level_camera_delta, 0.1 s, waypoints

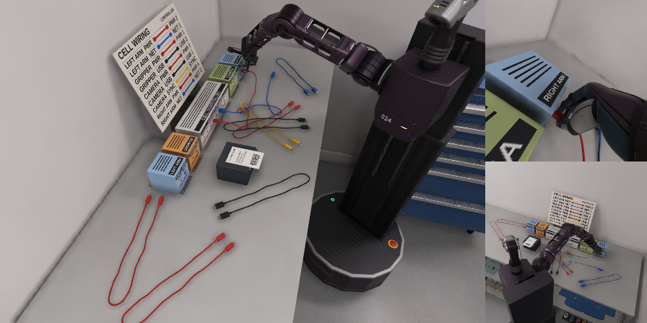R 12 777 1318, -16 99 5, 28 -1 96, 6, tips 12 29 104, 21 48 106, 6 49 105, -9 36 47, -18 35 43. Base. Camera 831, 0 73 68, 100 0 0

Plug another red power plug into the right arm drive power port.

R492501501500500500494t504526488i497487495m499489495r500500500l500500500 B500500500
